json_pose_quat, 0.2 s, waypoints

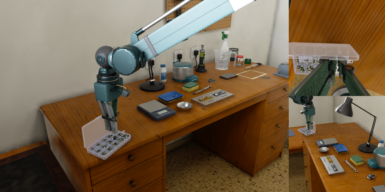R 1096 -237 812, 0 0 -100, -38 -92 0, 5. Camera 783 647 1345, 17 -90 -39, -98 -18 -3
{"arm": {"position": [1.096, -0.237, 0.812], "rotation": [0.000, 0.981, -0.196, 0.000], "gripper": 0.005}}

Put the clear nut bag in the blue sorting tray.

{"arm": {"position": [1.086, -0.238, 0.812], "rotation": [0.000, 0.980, -0.201, 0.000], "gripper": 0.032}}
